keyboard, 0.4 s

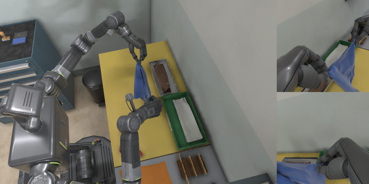R 21 767 423, -1 63 77, 99 -7 7, 0, tips 15 39 125, 21 50 126, 3 48 125, -12 47 122, -28 49 109. L -44 712 622, 3 93 -37, -93 16 32, 0, tips 16 -44 122, 21 -57 125, 4 -54 124, -13 -52 122, -28 -53 109. Base. Camera 1037, -5 86 52, 100 6 0

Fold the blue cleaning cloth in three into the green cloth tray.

R> d1 r36 s12 k11 l4 L> d5 f30 s5 k8 q6 j5
